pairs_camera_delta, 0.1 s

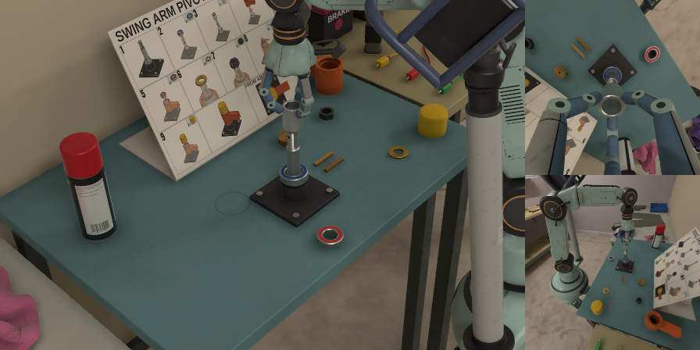R 58 -133 1540, 6 77 64, -47 58 -66, 34, tips 0 -26 146, 21 12 146, -21 12 146. Base. Camera 1104, -5 -78 -63

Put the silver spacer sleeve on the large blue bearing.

position x=-2 y=+7 z=+5 grip=-15 thumb thumb_x=+0 thumb_y=+14 thumb_z=-5 index index_x=-15 index_y=-10 index_z=-7 middle middle_x=+16 middle_y=-10 middle_z=-7 | base forward=+0 left=+0 turn_left=+0.0
